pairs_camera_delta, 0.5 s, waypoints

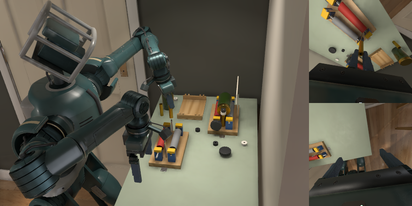R -33 179 1014, 9 85 53, -23 53 -81, 110. L 67 3 1426, 28 78 56, -28 -50 82, 14. Base. Camera 957, -9 -84 -53

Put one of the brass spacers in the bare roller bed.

R: position x=+0 y=+0 z=+0 | L: position x=+1 y=+9 z=+5 rotation rx=-0.7 ry=-0.1 rz=+0.2 grip=-14 | base forward=+0 left=+0 turn_left=+0.0
